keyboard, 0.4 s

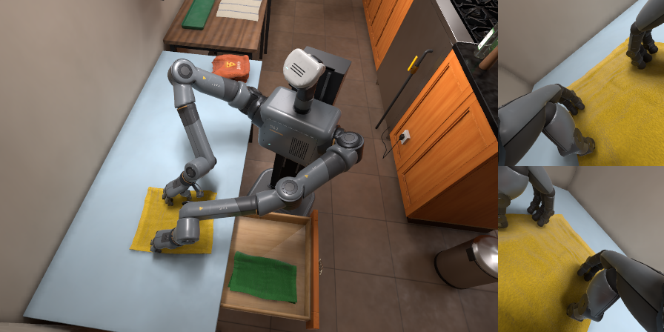R -273 1020 480, 1 100 1, -98 1 -21, 56, tips 17 10 124, 27 83 125, 6 83 125, -16 84 121. L -281 1017 296, 0 100 0, 100 0 -3, 56, tips 16 -10 123, 27 -83 124, 6 -83 124, -16 -83 121. Base. Camera 1841, 2 84 54, 100 -2 0

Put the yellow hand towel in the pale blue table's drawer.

R> f2 w1 x1 L> f2
